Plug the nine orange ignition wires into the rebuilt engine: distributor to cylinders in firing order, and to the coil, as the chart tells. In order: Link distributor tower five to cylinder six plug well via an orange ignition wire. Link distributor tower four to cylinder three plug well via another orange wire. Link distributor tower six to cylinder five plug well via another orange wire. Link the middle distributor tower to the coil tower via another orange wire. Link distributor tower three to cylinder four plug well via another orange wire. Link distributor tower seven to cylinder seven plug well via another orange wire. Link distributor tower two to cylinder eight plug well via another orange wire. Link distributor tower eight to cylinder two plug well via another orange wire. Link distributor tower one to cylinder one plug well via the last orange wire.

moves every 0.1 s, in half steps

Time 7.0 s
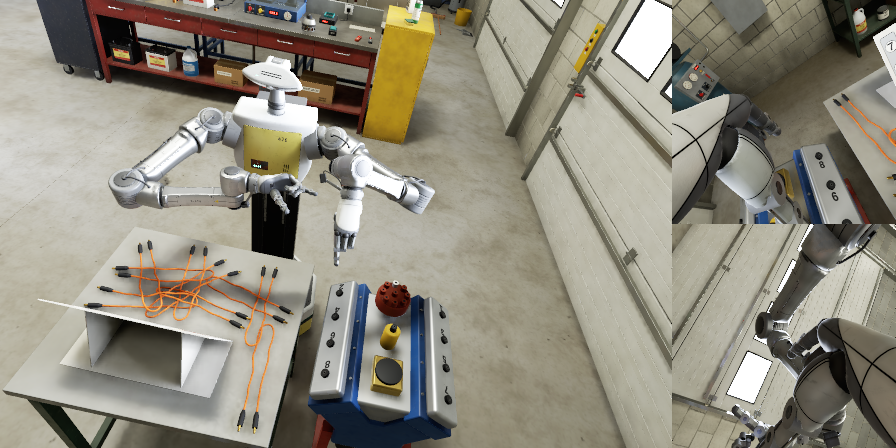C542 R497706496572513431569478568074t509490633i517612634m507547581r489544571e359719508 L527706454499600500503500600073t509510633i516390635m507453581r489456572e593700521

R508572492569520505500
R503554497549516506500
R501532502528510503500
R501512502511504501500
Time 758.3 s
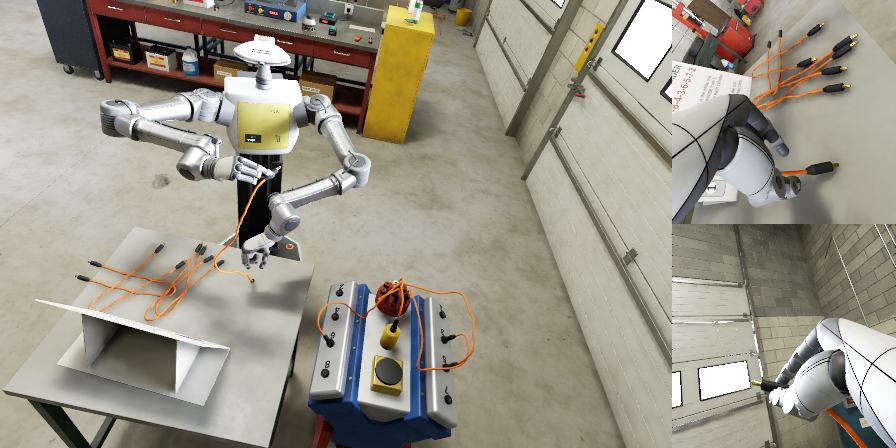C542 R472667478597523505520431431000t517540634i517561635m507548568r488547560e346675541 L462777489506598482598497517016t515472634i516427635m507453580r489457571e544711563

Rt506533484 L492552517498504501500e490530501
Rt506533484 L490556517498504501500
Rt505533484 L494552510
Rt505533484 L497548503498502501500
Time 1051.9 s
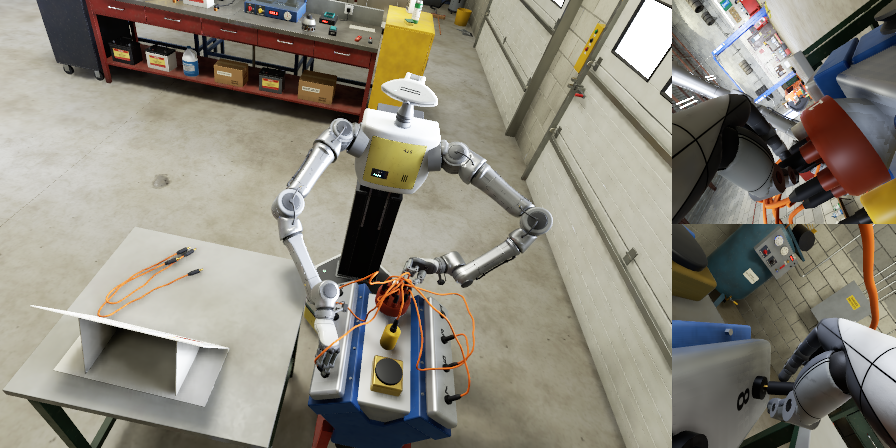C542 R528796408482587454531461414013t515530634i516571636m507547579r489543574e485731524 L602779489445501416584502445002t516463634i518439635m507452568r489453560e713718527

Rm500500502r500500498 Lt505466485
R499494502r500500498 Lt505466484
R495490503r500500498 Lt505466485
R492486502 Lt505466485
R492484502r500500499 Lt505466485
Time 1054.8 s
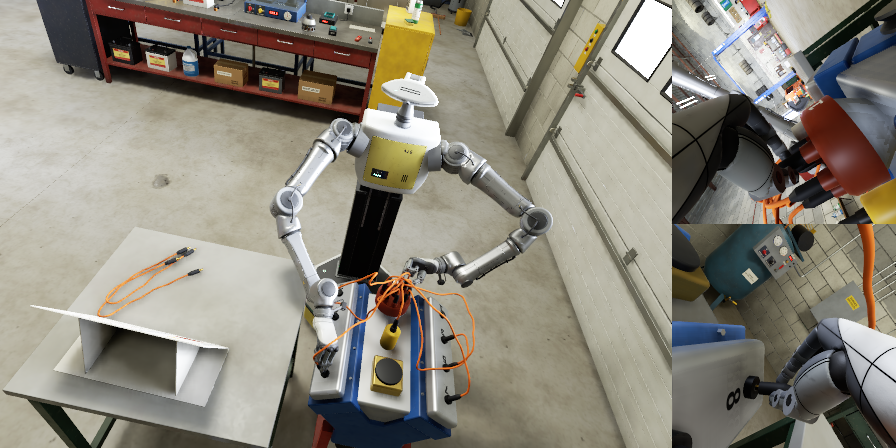C542 R526794408482587454532461414001t517538634i517563635m507547571r489544563e484729524 L602779489445501416584502445002t516463634i518439635m507452568r489453560e713718527

Rt504535483m500500497 Lt505466485
Rt504535483m500501497r500501498 Lt505466485
R501498504t504535483 Lt505466485
R505502503t504535483r500502499 Lt505466485
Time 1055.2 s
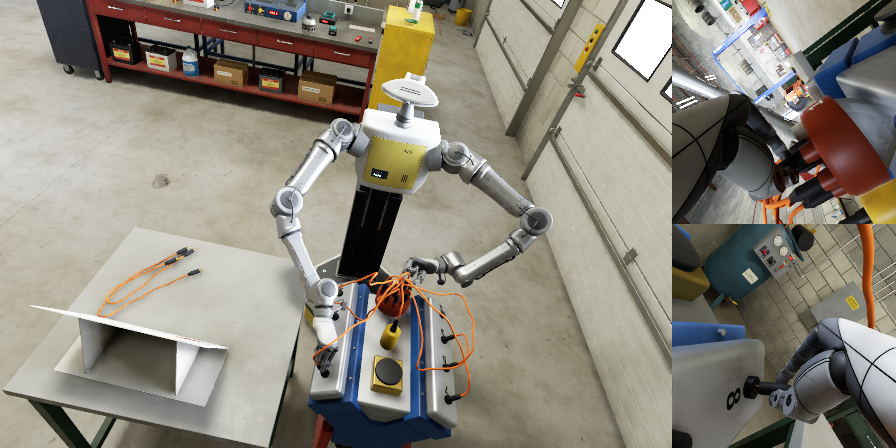C542 R526794408482587454532461414001t517538634i517563635m507548568r489545561e484729524 L602779489445501416584502445002t516463634i518439635m507452568r489453560e713718527

R507506502t504535483 Lt505466485
R509510502t504535483 Lt505466485
R509512502t504535483 Lt505466485
R511512501t504535483 Lt505466485
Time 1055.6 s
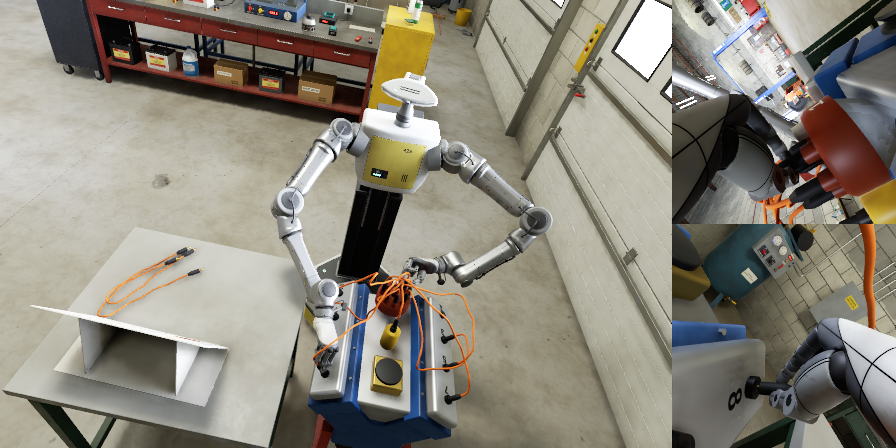C542 R526794408481587454531461414001t517538634i517563635m507548568r489547561e485730524 L602779489445501416584502445002t516464634i518440635m507452568r489453560e713718527

R511514503t504535483 Lt505466485
Rt504535483 Lt505466485
Rt504535483 Lt505466485i507535480
Rt504535483 Lt505466485
Rt504535483 Lt505466485
Rt504535483 Lt505466485
R511514501t504535483 Lt505466485
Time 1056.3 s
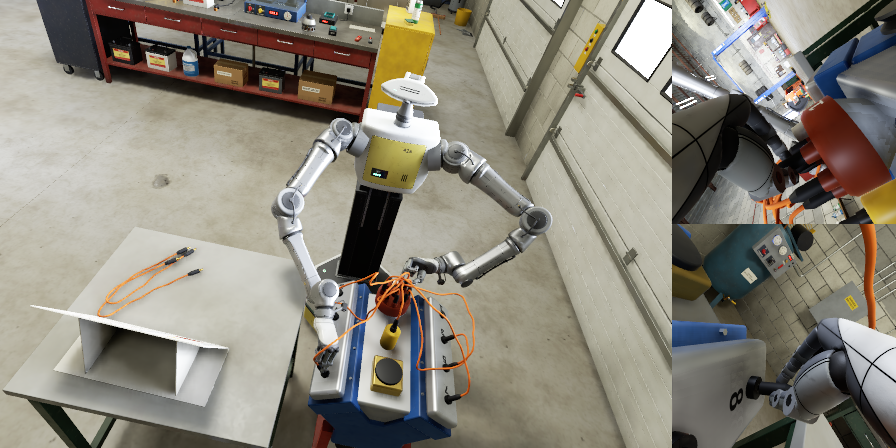C542 R527795408481586453531460414001t517538634i517563635m507548568r489547561e485730524 L602779489445501416584502445002t516464634i518440635m507452568r489453560e713718527

R513516501t504535483 Lt505466485
R515518502t504535483 Lt505466485
Rt504535483 Lt505466485
Rt504535483 Lt505466485
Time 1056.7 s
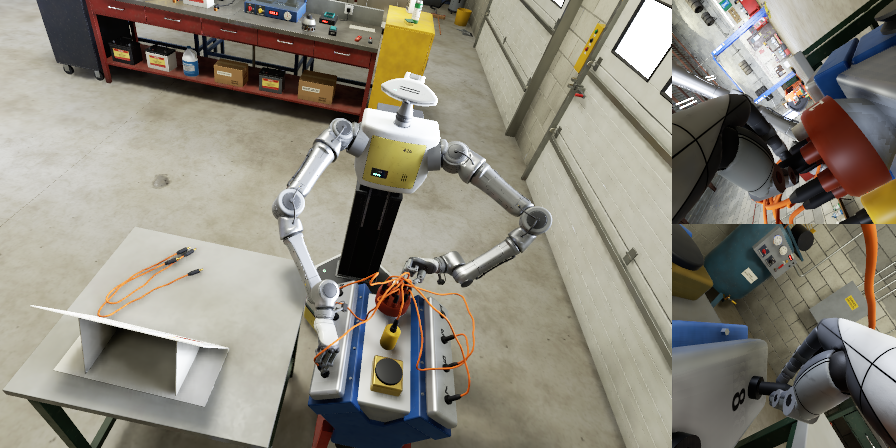C542 R527795408481587454531460414001t517538634i517563635m507548568r489547561e486731524 L602779489445501416584502445002t516464634i518440635m507452568r489453560e713718526

Rt504535483 Lt505466485
Rt504535483 Lt505466485
Rt504535483 Lt505466485
Rt504535483 Lt505466485
R509508504t504535483 Lt505466485
R507504504t504535483 Lt505466485
R505502503t504535483 Lt505466485
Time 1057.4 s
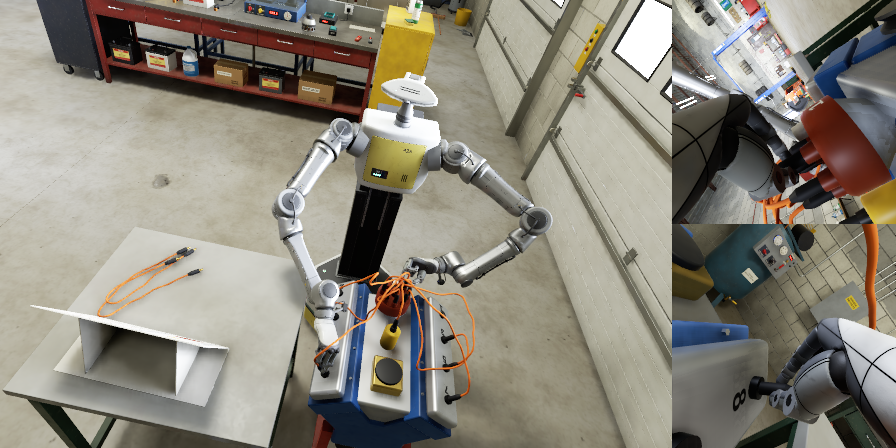C542 R527795408481587454531461414001t517538634i517563635m507548568r489547561e485731524 L602779489445501416584502445002t516463634i518439635m507452568r489453560e713718527

R505502503t504535483 Lt505466485
Rt504535483 Lt505466485
R505502503t504535483 Lt505466485
Rt504535483 Lt505466485
Rt504535483 Lt505466485
R501498502500500500500t504535483 L501498502t505466485
Rt504535483 Lt505466485
Rt504535483 Lt505466485
Rt504535483 Lt505466485
Rt504533485i507466483 Lt503479493i504523490
Rt502520493i504480491m500499503r500498503 Lt501496499i501504499
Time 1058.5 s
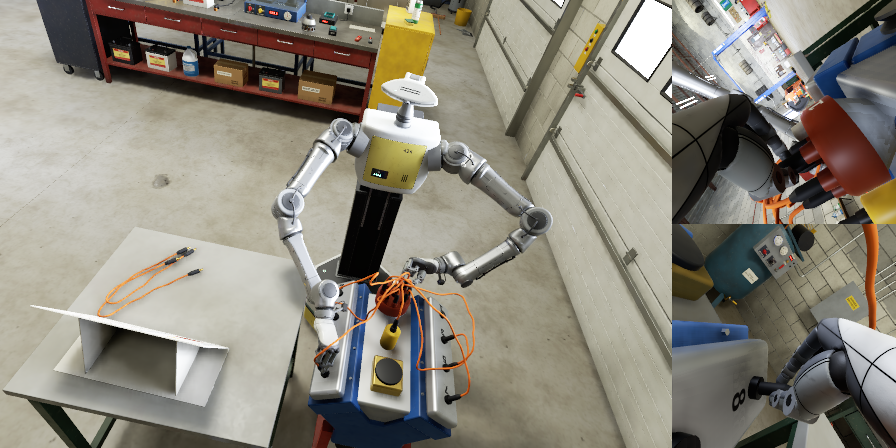C542 R527795408481587454531461414001t517538634i517563635m507548568r489547561e485731524 L602779489445501416584502445002t516464634i518439635m507452568r489453560e713718527

Rt499500499i500499498m500499508r500497507 Lt500501500i500499500
Rt499491500i499509500r500499508
Rt498490500i498510500r500499507 Li500500499
Rt498490500i498510500m500500502r500500507 Lt500501500i500500499
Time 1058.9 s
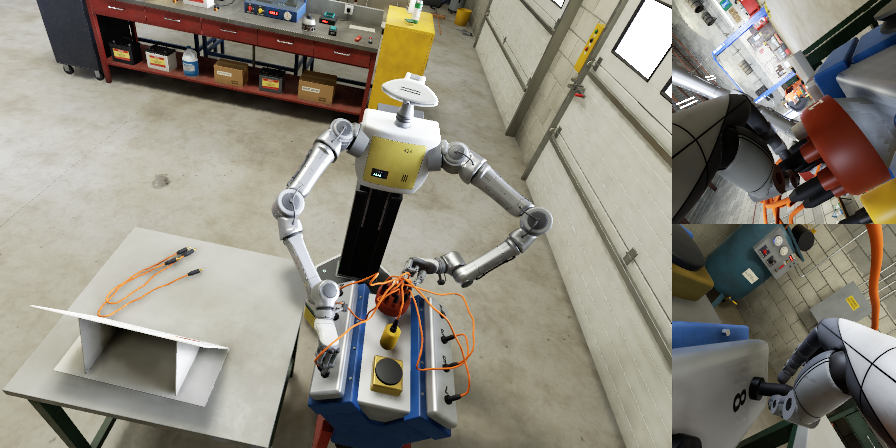C542 R527795408481587454531461414011t515531634i517570635m507547576r489544568e485731524 L602779489445501416584502445005t516466634i518437636m507452568r489453560e713718527

Rt499496500i499504500m499500502r500499506 Lt500504499i500497499
Rt500500501i500500501m499500502r500500505 Lt499507500i499492500m500499503r500502504
Rt500502500i500498500m500500502 Li499489500m500500505r500501505
Rm500500502 Lt500503500i499493500m500501509r500501506
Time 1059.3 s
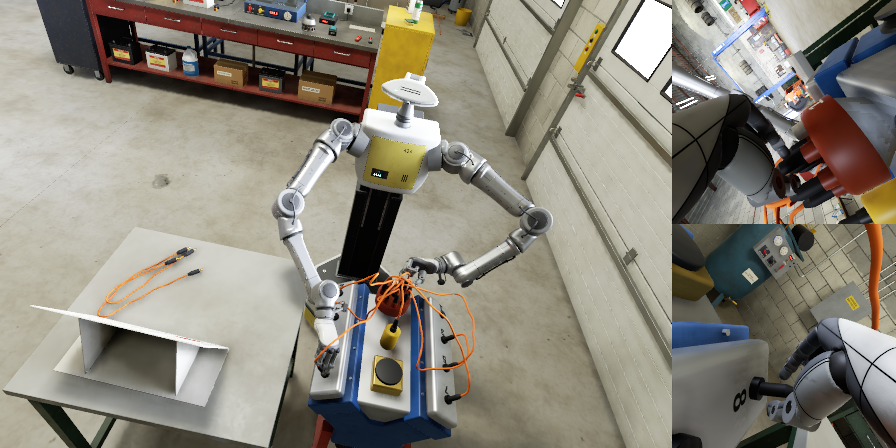C542 R527795408481587454531461414017t515527634i516574636m507547577r489543574e485731524 L602779489445501416584502445013t515470634i517431635m507451570r489454562e713718527

Rm500500502r500501500 Li499498500m500501505r500501506
Rm500500502r500500499 Lr500501505
Rr500500498 Lm499500502r500502504
hold
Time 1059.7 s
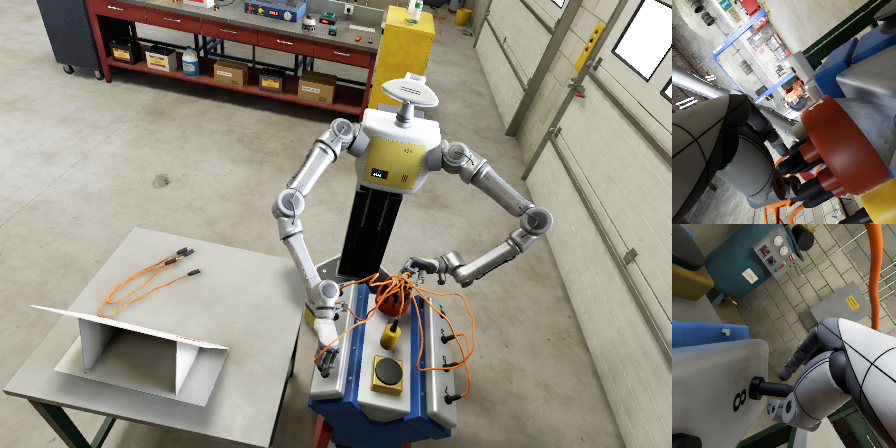C542 R527795408481587454531461414015t515529634i516573635m507547580r489543573e485731524 L602779489445501416584502445016t515472634i516427635m507453577r489456570e713718527

Rr500500499 Lt500500501
R501500504r500500499 Lm500500502
R503498505 L502496506m500500502
R508494508r500501499 L505494511m500500502
R512486513 L509492518m500500502
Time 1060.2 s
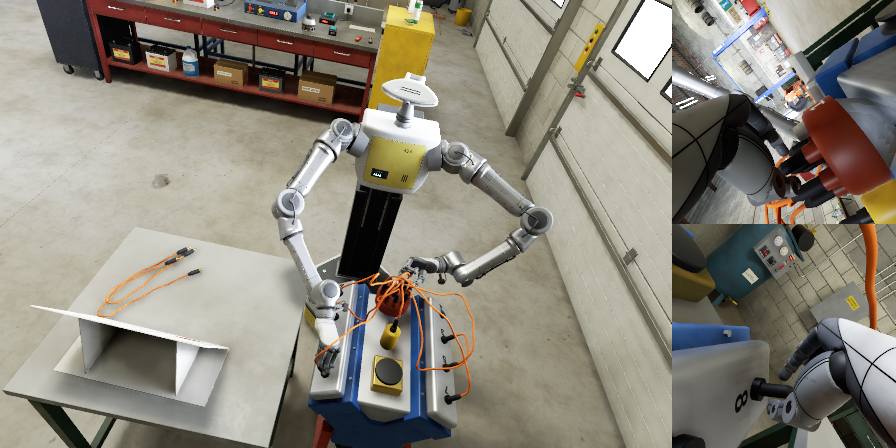C542 R528795408481587454531461414015t515529634i516573635m507547580r489543572e485731524 L603778490445501416584502445016t515472635i516427635m507453579r489457571e713717527

R516474521 L515486525
R517458525500498500500 L521472532
R513446528502496501500 L521454532
R508446529505490503500 L517438527
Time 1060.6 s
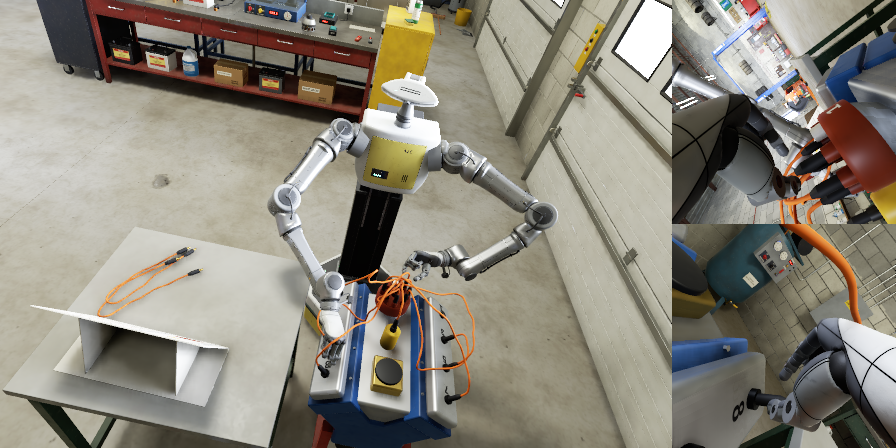C542 R531788413482587454533461414015t515529634i516573635m507547580r489544571e481725524 L606773495445501416584502445016t515472635i516427635m507453580r489457571e718713532

R504454532506482507500r500499500e470440504 L515424517
R499464535508474508500e469436506 L513418511
R496470540511468510500 L510418506
R497474542511466512500 L507428504
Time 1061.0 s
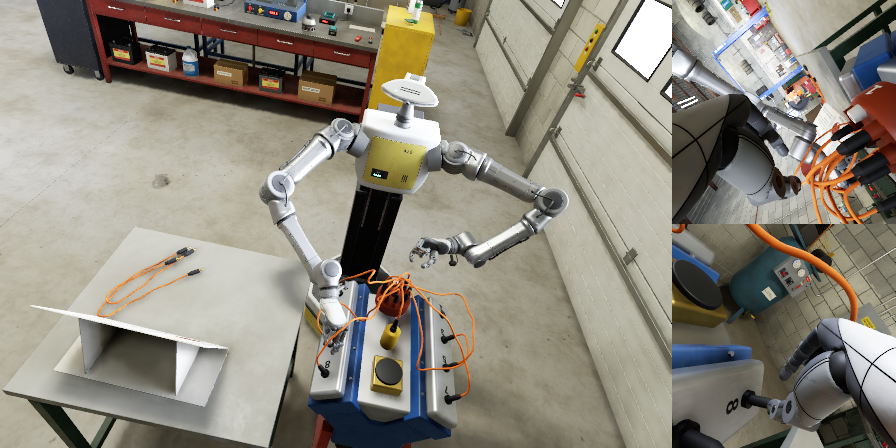C542 R532781420485588455549468419015t515529634i516573635m507547580r489543571e473713526 L609757498446502416584502446016t515472635i516427635m507453580r489457571e724701538

R497476542511464512500 L505450503
R494478541511464512500 L503470503
R494480539513466511500
R494478541513468511500
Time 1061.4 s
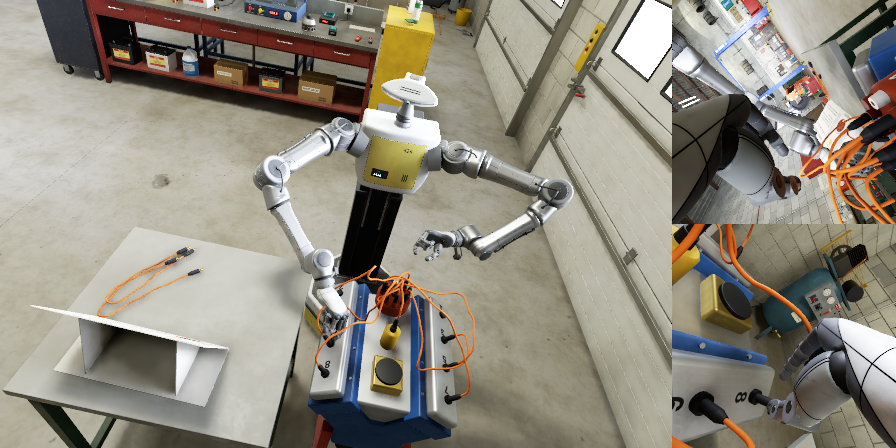C542 R531776428487590458570478432015t515529634i516573635m507547580r489543571e469700528 L610750498445501416584502445016t515472635i516427635m507453580r489457571e725695541

R492474548511472510500
R490468558508478506500 L501498502
R487462569505488503500
R484458574
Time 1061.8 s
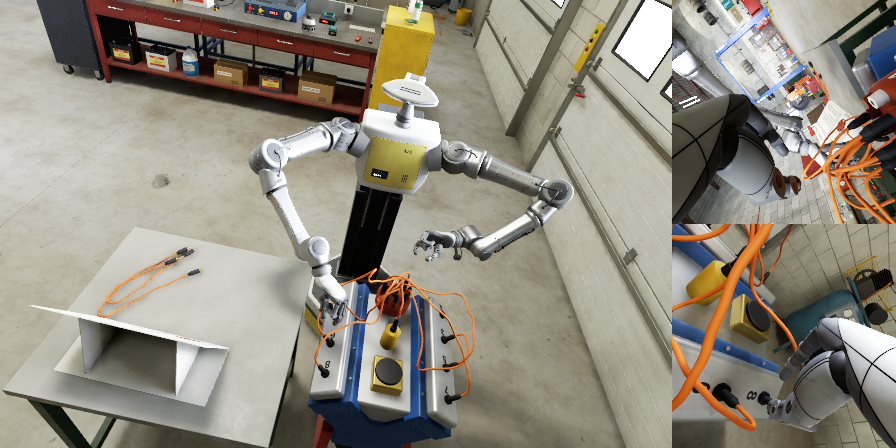C542 R529770439489591460581485443015t515529634i516573635m507547580r489543571e464687533 L610750498445501416584502445016t515472635i516427635m507453580r489457571e725695541

R484458574
R486462566
R490474550
R493484531
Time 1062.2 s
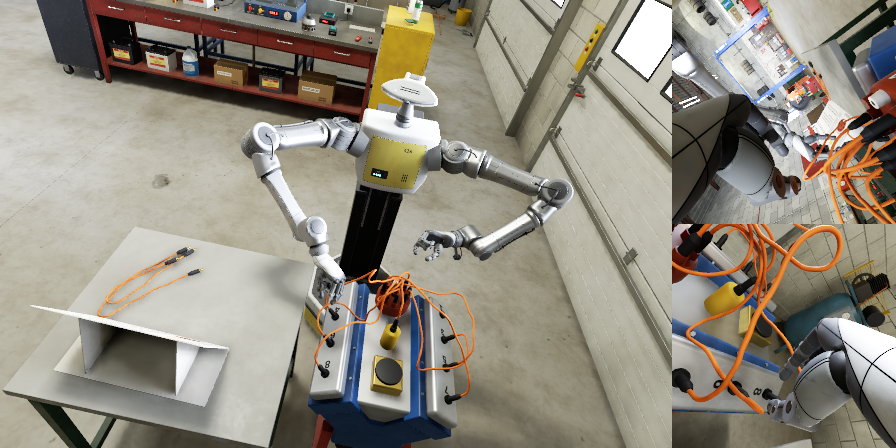C542 R526763452489591460581485443015t515529634i516573635m507547580r489543571e457679541 L610750498445501416584502445016t515472635i516427635m507453580r489457571e725695541

R498492515
hold
hold
hold
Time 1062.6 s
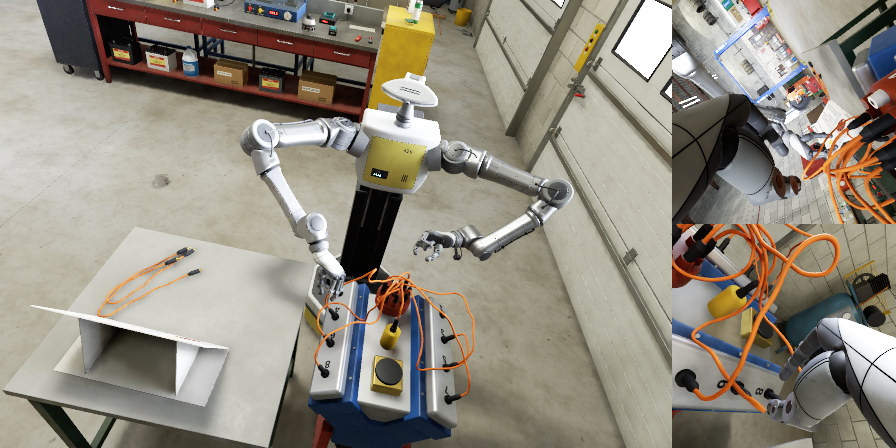C542 R526762454489591461581485443015t515529634i516573635m507547580r489543571e457678542 L610750498445501416584502445016t515472635i516427635m507453580r489457571e725695540

R501488504499504498500 L499492498501496496500
R502474506498508494500 L500482492504492491500
R506454509497514490500e498482509 L500468484506488484500
R509436512498520486500e499468513 L501458479510484477500
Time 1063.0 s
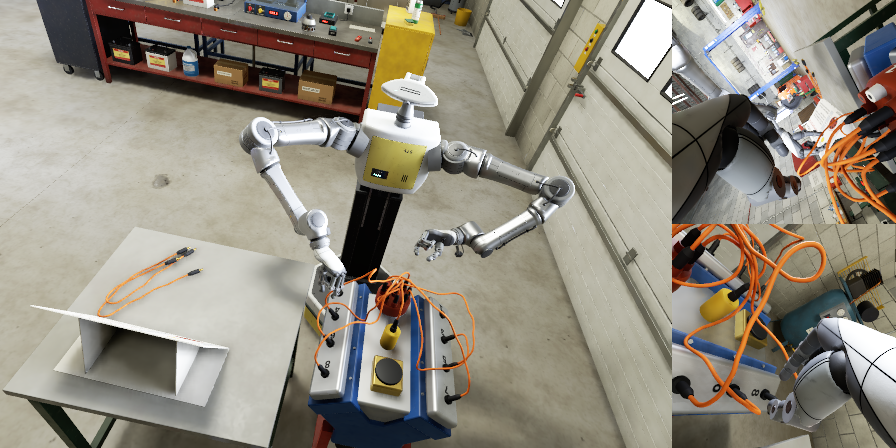C542 R527757454490592461577482438015t515529634i516573635m507547580r489543571e456676544 L611747495450507414586498450016t515472635i516427635m507453580r489457571e726692542

R511426512502524485500 L502454475513480472500
R511422512509526485500 L502450475515478471500e500460508
R511422510515522486500 L502450475516480475500e484440494
R513422509519516485500 L501450473516478475500e471418483
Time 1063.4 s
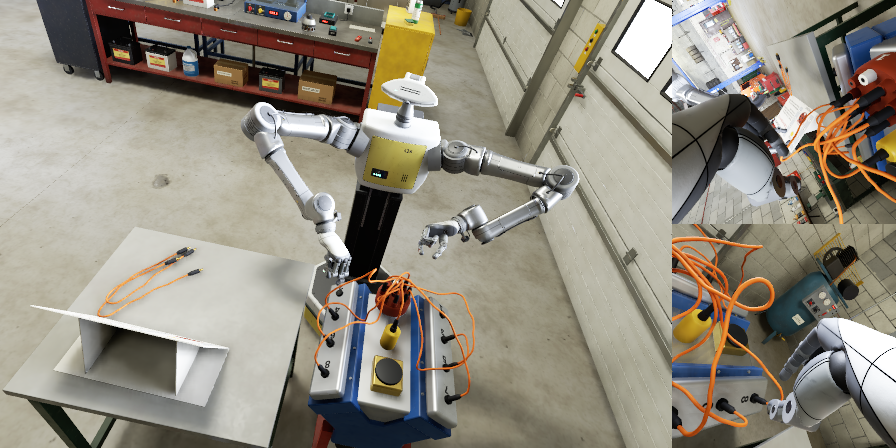C542 R529742457494594468563478425015t515529634i516573635m507547580r489543571e458663548 L612738489465525410591486461016t515472635i516427635m507453580r489457571e726683544

R515424511523510486500 L501452471516476475500e461402479
R514430513526504489500e568388509 L503458470516476475500
R514448513521500493500e564410506 L505468478514482482500
R516468512514498496500e553438499 L504480484509486487500
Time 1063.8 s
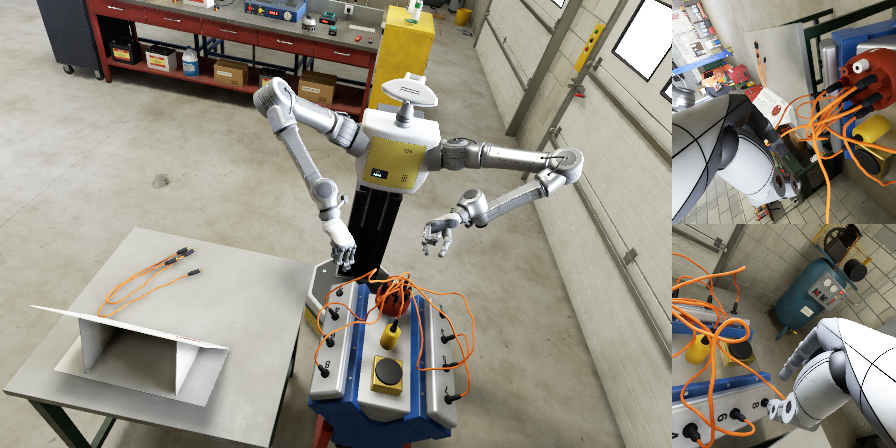C542 R533729459502599484558485420015t515529634i516573635m507547580r489543571e468643551 L613730483483541410593476472016t515472635i516427635m507453580r489457571e718664542

R516484512512498497500 L503486489508490492500
R513486509510498497500e559448495 L501486487506490492500
R510484508508498498500e563448496 L499486490506492492500
R514484513508496498500e559456495 L499486490506490492500
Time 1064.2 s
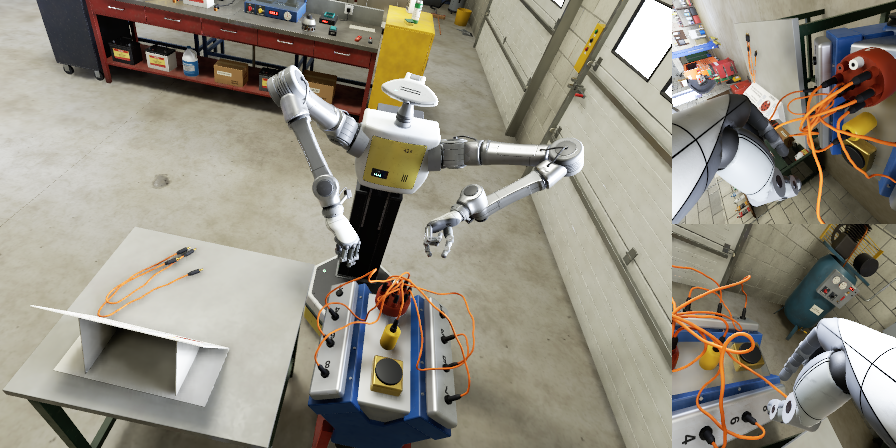C542 R535725461505599491560490420015t515529634i516573635m507547580r489543571e478633551 L614728481491546412593472476016t515472635i516427635m507453580r489457571e714655541

R529484525514492496500e500506492 L501484479512486491500
R545484538519488495500e451552488 L504484466519482487500
R546480542523482494500e446564485 L501482454523478486500e427420490
R546476542523480492500 L501484448525476485500e417420491
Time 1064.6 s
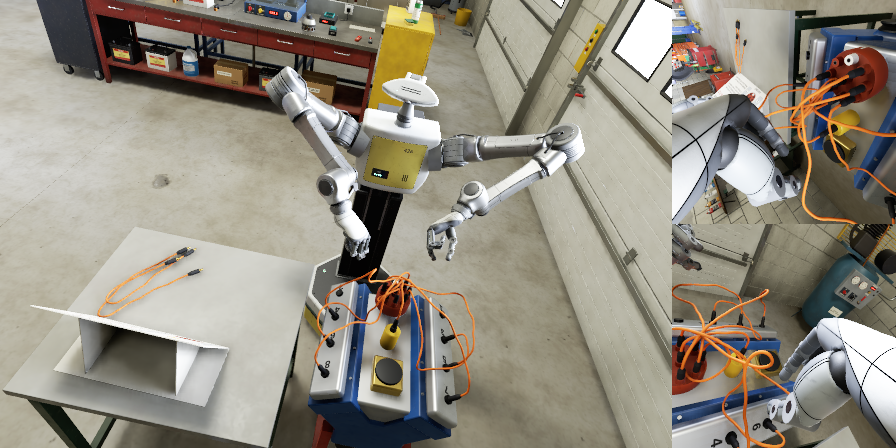C542 R543722467508600503566497425015t515529634i516573635m507547580r489543571e475637550 L615726474505557418593468483016t515472635i516427635m507453580r489457571e703642539

R543480536519482493500 L505486447528474487500e411424490
R534484526511488495500 L509484446528476489500e407432491
R519492518505492497500 L510486452527478493500e411444492
R506496509 L508486459524482496500e416454493
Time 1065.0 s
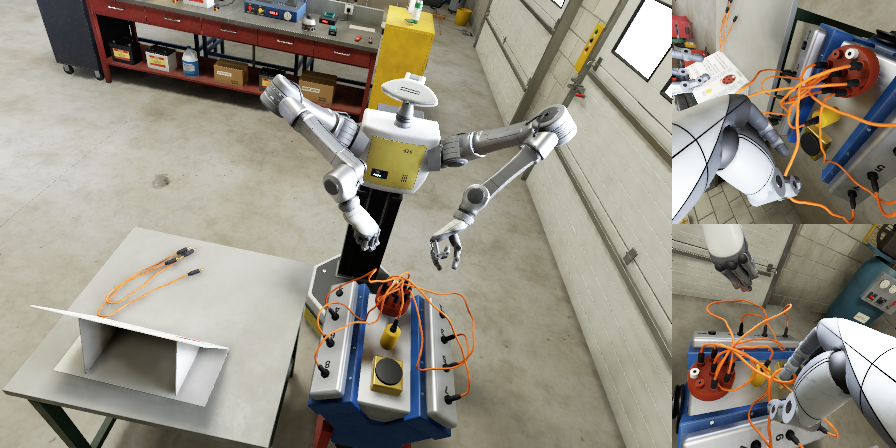C542 R550719473511599513573501431015t515529634i516573635m507547580r489543571e472641548 L618724463521571433593464491016t515472635i516427635m507453580r489457571e686628538

R499498504502500499500 L504488462522484496500e415460489
R499498502 L505488457522484498500e438486477
L503488456525484502500e481526459
L504492453532484504500e514560443
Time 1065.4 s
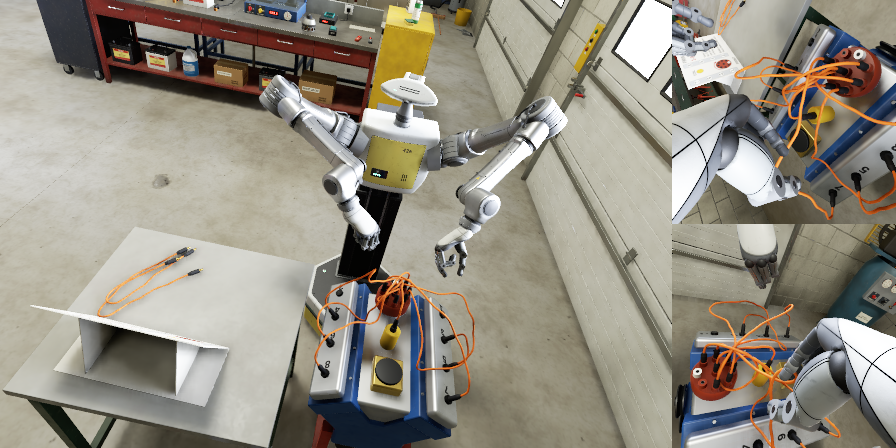C542 R550719474511598513573501431015t515529634i516573635m507547580r489543571e472642548 L619722455528581449594465495016t515472635i516427635m507453580r489457571e676625535

L512490449534486505500e520574435
L515490446534488510500e512574435
L513488447535490514500e500572438
L511488446533492516500
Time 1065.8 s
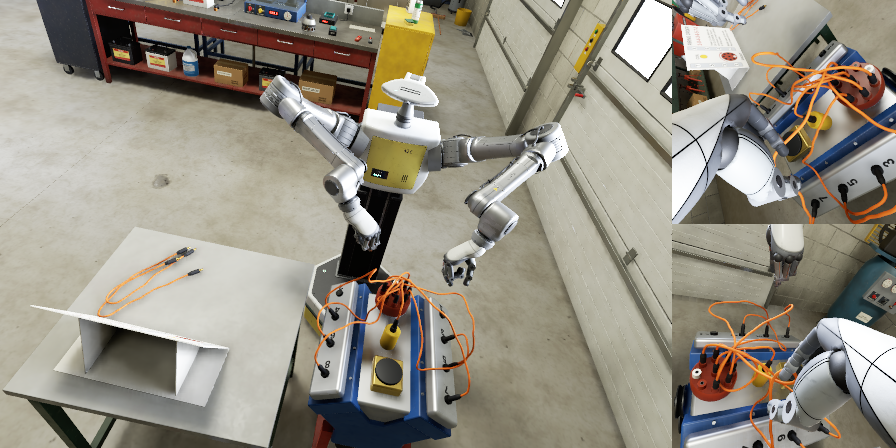C542 R550719473511598513573501431015t515529634i516573635m507547580r489543571e472641548 L622721444525593473596473496016t515472635i516427635m507453580r489457571e680639523

L509488446532496519500
L511490446530500521500e475588434
L515492446528502522500e466596434
L516494457523502519500e460586442
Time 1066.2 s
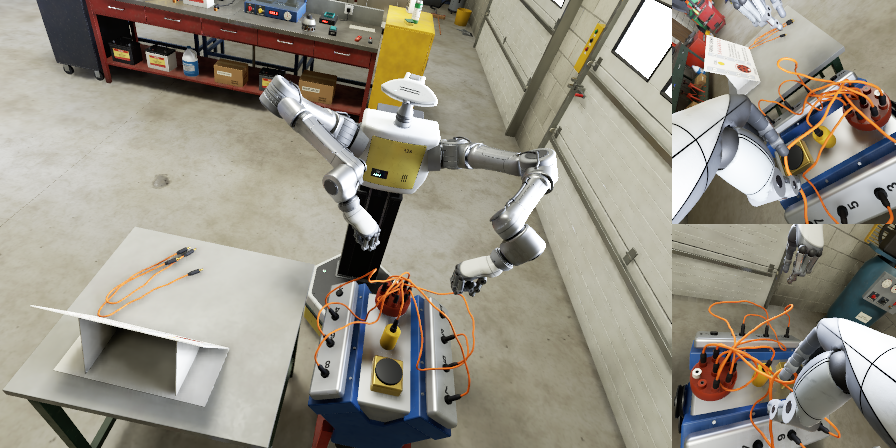C542 R550719473511598513573501431015t515529634i516573635m507547580r489543571e472641548 L623719434510599494599489492016t515472635i516427635m507453580r489457571e676656510

L511496470518502514500e458566459
L505498486510502508500e466542472
hold
hold
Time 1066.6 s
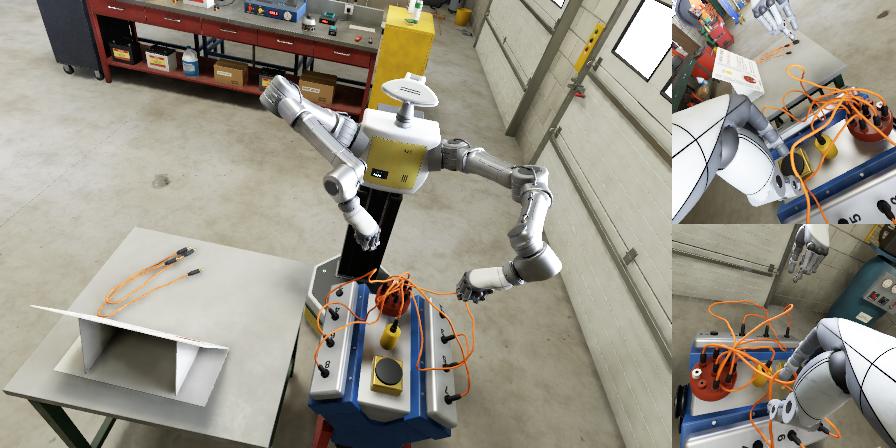C542 R550719473511598513573501431015t515529634i516573635m507547580r489543571e472641548 L625719429503600503599498490016t515472635i516427635m507453580r489457571e672664505

hold
L501498502
hold
hold
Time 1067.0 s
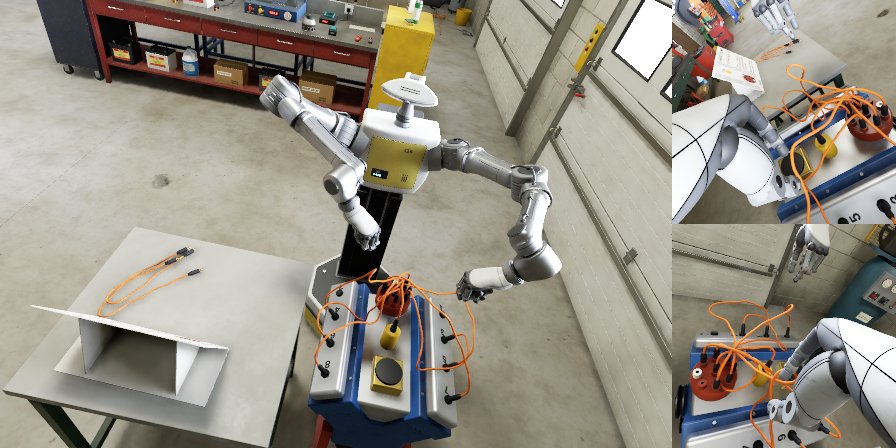C542 R550719473511598513573501431015t515529634i516573635m507547580r489543571e472641548 L625719429503600503599497490016t515472635i516427635m507453580r489457571e671664505

hold
hold
L502496506
hold
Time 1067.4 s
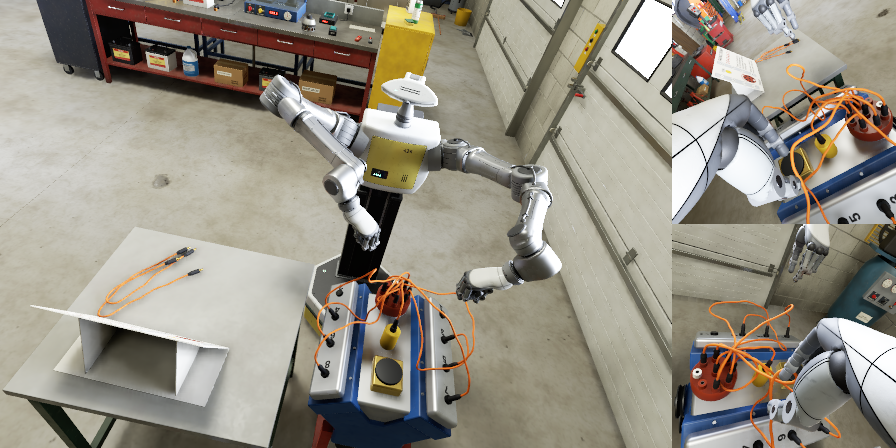C542 R550719473511598513573501431015t515529634i516573635m507547580r489543571e472641548 L625719429503600503599497490016t515472635i516427635m507453580r489457571e672664505

hold
L499498504
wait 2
B500497500
B499491500
B499484500
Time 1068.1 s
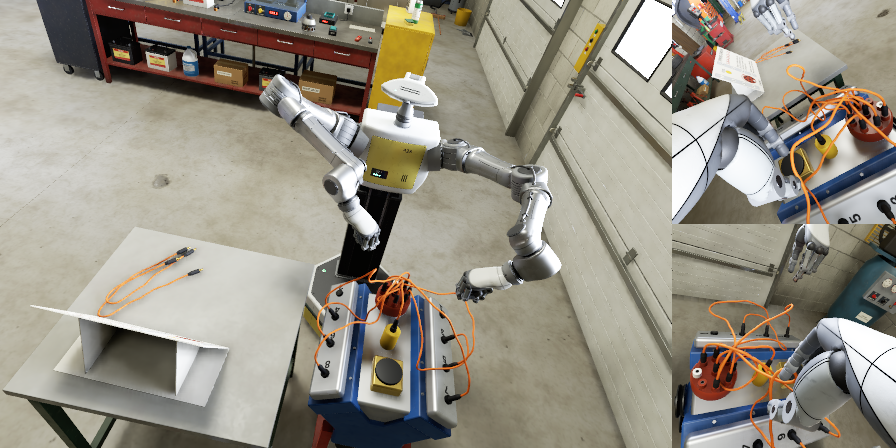C542 R550719474511598514573501431015t515529634i516573635m507547580r489543571e471641548 L624719430503600503599497490016t515472635i516427635m507453580r489457571e670664505

B498477500
L491496506 B498470500
B497463499
B497458499
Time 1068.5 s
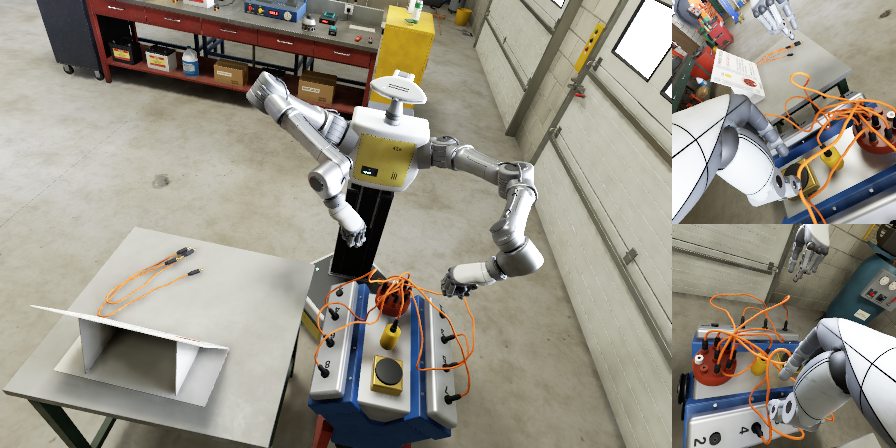C542 R537719476511598513573501431015t515529634i516573635m507547580r489543571e459641551 L612719432503600503599497490016t515472635i516427635m507453580r489457571e659664508

B496452499
B496447500
B496442500
B496438499
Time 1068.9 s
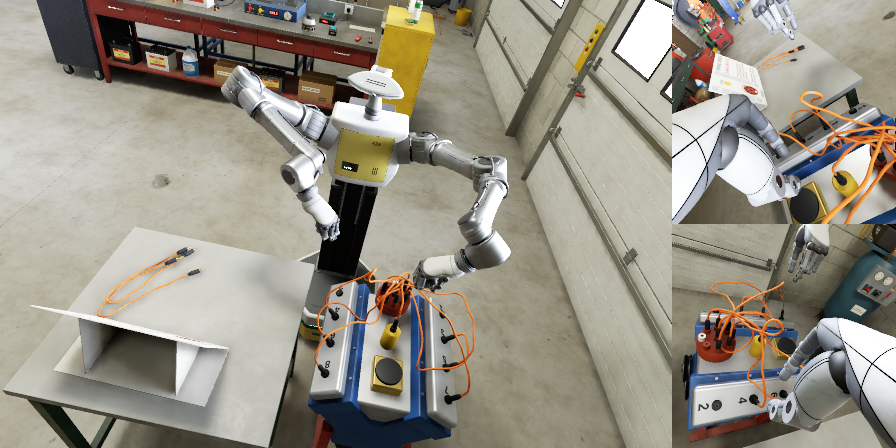C542 R516719480511598513573501431015t515529634i516573635m507547580r489543571e438641555 L591719436503600503599497490016t515472635i516427635m507453580r489457571e637664512

B495434499
B495431499
B495428499
B494426499
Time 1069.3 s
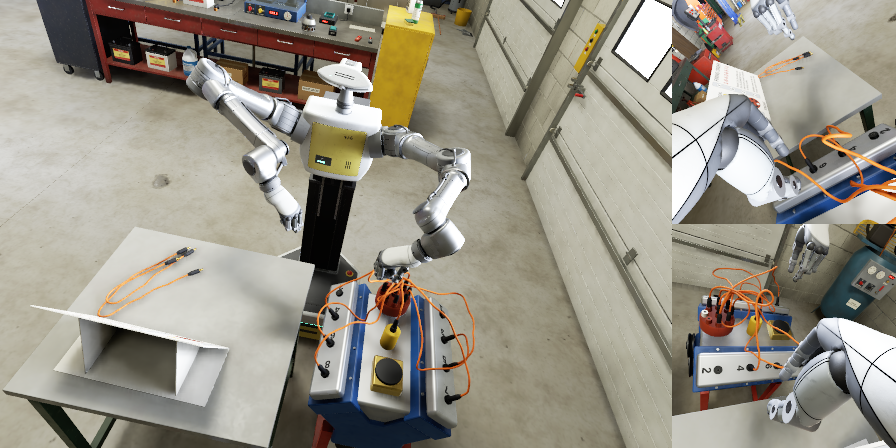C542 R487719486511598513572501431015t515529634i516573635m507547580r489543571e410641561 L562719442503600503599497489016t515472635i516427635m507453580r489457571e609664517

B494425499
B494424499
B494424499
B494424499
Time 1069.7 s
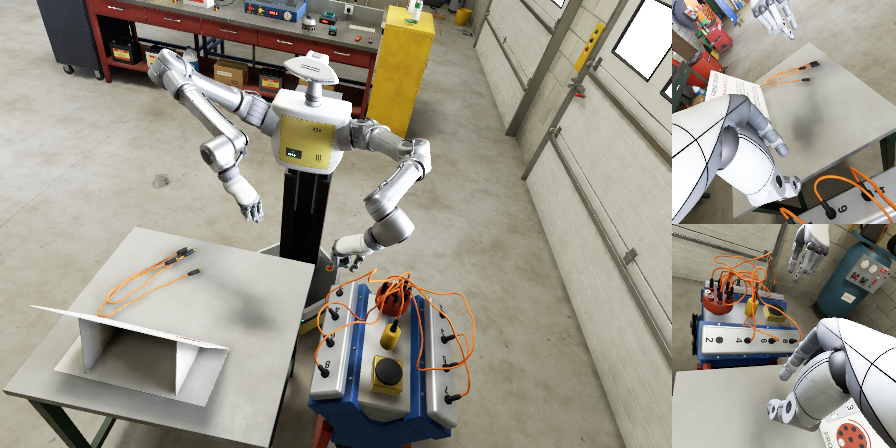C542 R456719492511598513572501431015t515529634i516573635m507547580r489543571e378641567 L530719448503600503599497489016t515472635i516427635m507453580r489457571e578664523

B495426499
B495427499
B495430499
B495433499
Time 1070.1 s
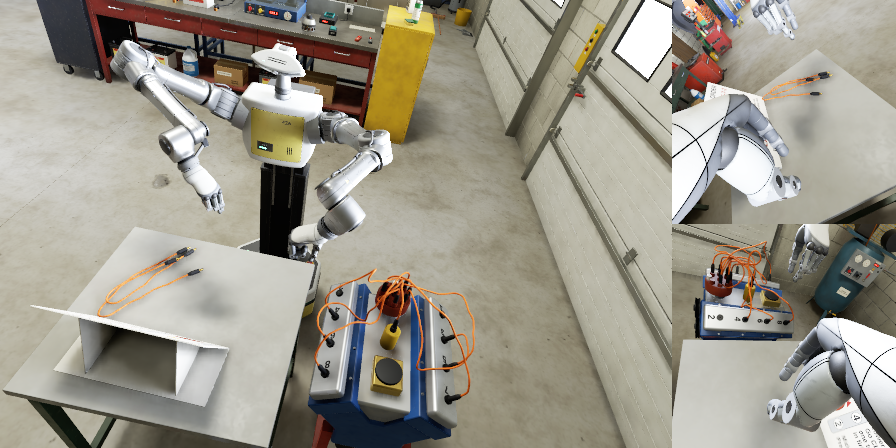C542 R429719498511598513572501431015t515529634i516573635m507547580r489543571e348641574 L503719453504600503599497489016t515472635i516427635m507453580r489457571e547664529

B495437499
B495440499
B496445499
B497451499
